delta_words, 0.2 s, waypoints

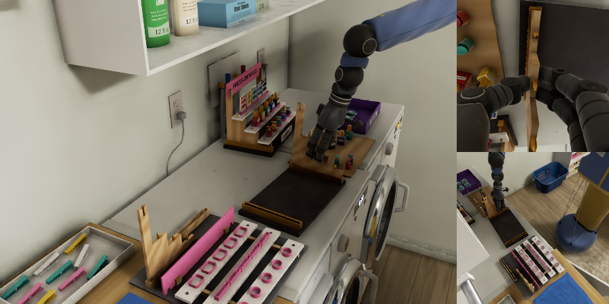R 253 629 1183, -25 96 8, -56 -8 -83, 1, tips 0 -13 175, 15 11 178, -15 11 177. Camera 720, -2 46 89, 100 4 0

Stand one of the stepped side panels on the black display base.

R left 3 down 5 away 2 tipnear 2 tipright 2 close 1t500520490i500481491m500483493
